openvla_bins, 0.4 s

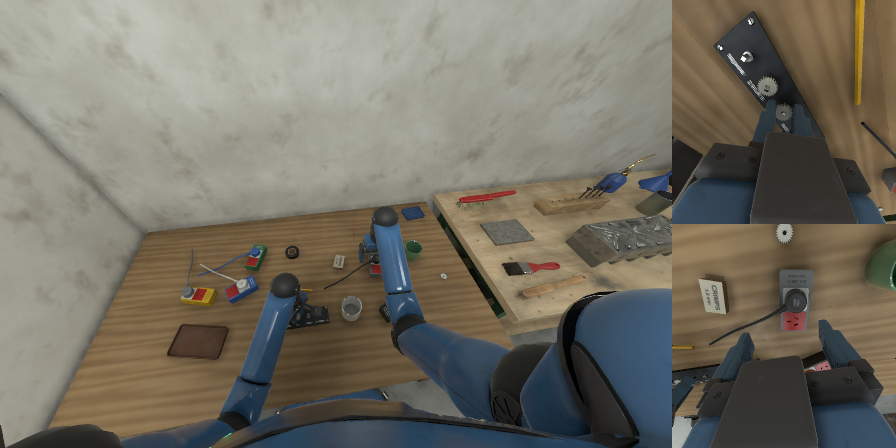R 146 123 848, -1 63 78, 99 -11 10, 94. L -137 317 776, 0 66 75, 54 -63 56, 25. Base. Camera 831, 0 -66 -75

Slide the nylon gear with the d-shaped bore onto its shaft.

128 128 128 128 128 128 255 128 132 133 128 128 128 0 128 128 128
